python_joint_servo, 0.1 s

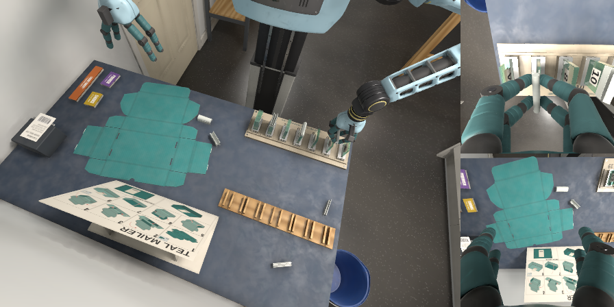R joints 92 93 -79 132 99 -100 -50, 333 -340 410, 0 0 -100, 0 100 0, 112, tips 19 -66 131, 19 66 131, -19 66 131, -19 -66 131. L joints 57 90 -118 135 -141 52 -27, 201 318 119, 0 0 -100, 0 -100 0, 4, tips 18 8 130, 19 -12 130, -19 -11 130, -19 10 130. Torso joints 881. Base. Camera 736 78 830, -41 -14 -90, -35 94 2
right.servo_j([1.600, 1.617, -1.373, 2.304, 1.724, -1.741, -0.871])
right.gripper.move(0.112)
right.move_thumb(0.019, -0.066, 0.131)
right.move_index(0.019, 0.066, 0.131)
right.move_middle(-0.019, 0.066, 0.131)
right.move_ring(-0.019, -0.066, 0.131)
left.servo_j([0.999, 1.578, -2.053, 2.351, -2.461, 0.902, -0.466])
left.gripper.move(0.004)
left.move_thumb(0.018, 0.008, 0.130)
left.move_index(0.019, -0.012, 0.130)
left.move_middle(-0.019, -0.011, 0.130)
left.move_ring(-0.019, 0.010, 0.130)
torso.move(0.881)
base.move(0.000, 0.000, 0.000)

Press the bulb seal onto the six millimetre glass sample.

left.servo_j([0.994, 1.550, -2.057, 2.340, -2.479, 0.910, -0.455])
left.gripper.move(0.000)
left.move_thumb(0.019, -0.016, 0.115)
left.move_index(0.019, 0.026, 0.103)
left.move_middle(-0.019, 0.026, 0.104)
left.move_ring(-0.019, -0.025, 0.105)
